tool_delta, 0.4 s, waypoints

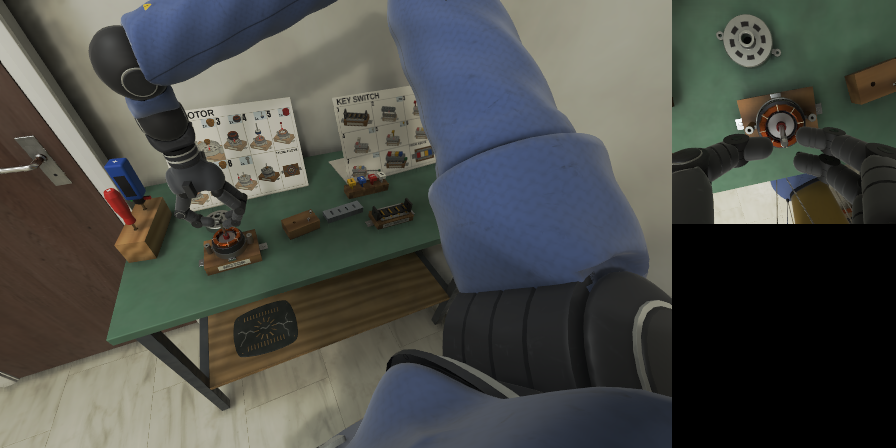R -282 445 473, 7 100 5, 99 -7 12, 23, tips 0 -23 159, 15 22 160, -15 22 160. Base. Camera 570, 0 69 73, 100 0 0

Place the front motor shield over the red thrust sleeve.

R509501498502501505506t500496499i500504500m500504500 B500500500
